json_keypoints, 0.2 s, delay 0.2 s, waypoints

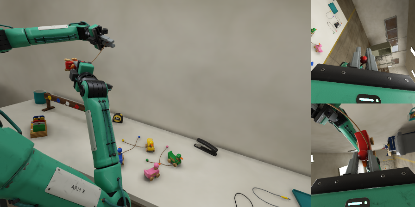R 530 -88 1292, 51 84 17, 0 20 -98, 23. L 703 -138 1403, -21 -97 -14, -53 -1 85, 12. Camera -38 -616 1451, 90 25 -35, 33 -93 17
{"right": {"points": [468.2, -189.4, 1272.0, 529.6, -92.4, 1313.2, 529.5, -83.9, 1270.9]}, "left": {"points": [727.8, -21.8, 1419.3, 694.3, -138.1, 1416.7, 711.4, -137.9, 1389.1]}}

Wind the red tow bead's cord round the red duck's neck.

{"right": {"points": [468.5, -188.1, 1272.2, 529.7, -88.8, 1302.0, 529.7, -84.9, 1282.4]}, "left": {"points": [691.2, 16.9, 1467.9, 659.4, -98.9, 1459.3, 673.3, -99.8, 1444.3]}}
